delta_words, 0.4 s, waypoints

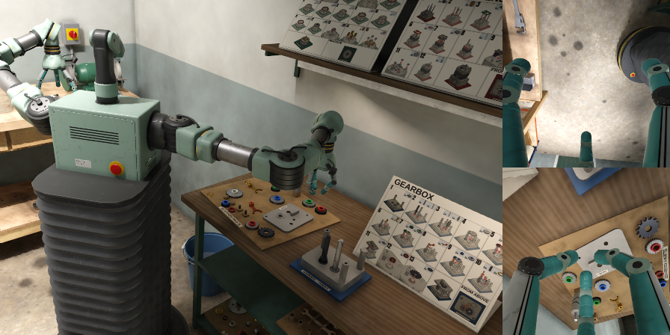R 285 653 1197, 1 100 0, -95 1 30, 25, tips 0 -21 147, 18 10 147, -18 10 146. L -777 521 1658, 0 100 0, 99 0 -15, 142, tips 0 82 147, 71 -41 147, -71 -41 147. Base. Camera 842, 4 44 90, 100 -9 0

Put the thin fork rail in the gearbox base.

R left 33 down 8 away 173 tipleft 1 open 1t500500500i500500499m500500500 L right 0 B500500500
